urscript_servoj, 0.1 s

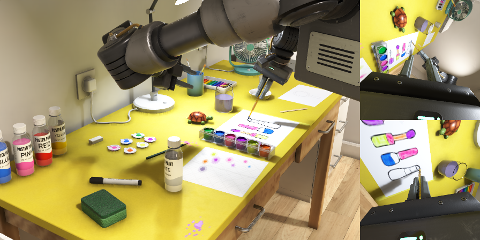R joints 82 32 -109 98 -51 -23 -144, 571 -195 98, 32 14 -94, 85 39 35, 5. L joints 59 24 -61 62 -57 22 -45, 625 54 178, 5 -88 -47, 27 -44 86, 33. Torso joints 771. Camera -398 806 591, 75 -53 -40, -57 -82 1
servoj([1.4254, 0.5665, -1.8974, 1.7081, -0.8914, -0.3970, -2.5217]) # right
rq_move(242) # right
servoj([1.0354, 0.4137, -1.0590, 1.0903, -0.9956, 0.3835, -0.7798]) # left
rq_move(179) # left
set_torso([0.771])

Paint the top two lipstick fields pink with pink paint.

servoj([1.4160, 0.5657, -1.8999, 1.7073, -0.8832, -0.4053, -2.5250]) # right
rq_move(254) # right
servoj([1.0362, 0.4127, -1.0601, 1.0870, -0.9957, 0.3850, -0.7810]) # left
